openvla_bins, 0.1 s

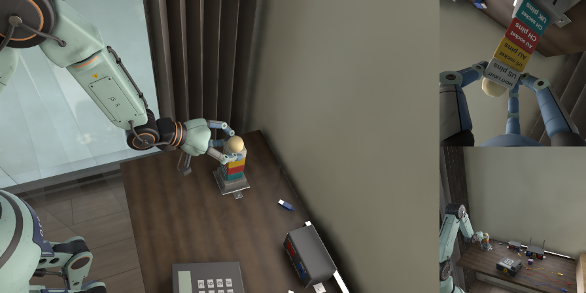R 30 -11 914, 82 11 56, -32 -72 62, 28, tips 0 -52 146, 4 5 145, -5 5 145. Base. Camera 847, 4 -63 -78

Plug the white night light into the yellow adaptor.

127 126 126 129 126 129 69 128 128 128 128 128 128 128 128 128 128 128 128
